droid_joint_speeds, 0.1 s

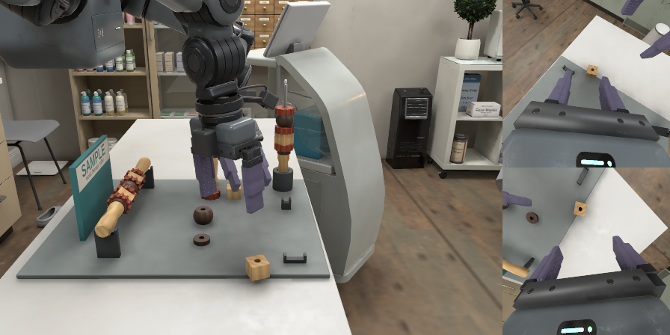R joints -32 112 17 130 -62 -1 -86, 358 -386 185, 9 0 -100, 71 -70 7, 94. L joints 66 6 -97 100 -25 -36 -95, 391 -247 150, 31 -73 -61, -92 -40 1, 52. Torso joints 478. Camera 384 -1022 476, 1 93 -36, 100 -1 0

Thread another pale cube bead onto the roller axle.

[-0.02, 0.01, 0.01, 0.00, 0.01, 0.00, 0.01, 0.00, -0.16, -0.53, -0.14, -0.86, 0.27, 0.46, -0.29, 0.45, 0.000]
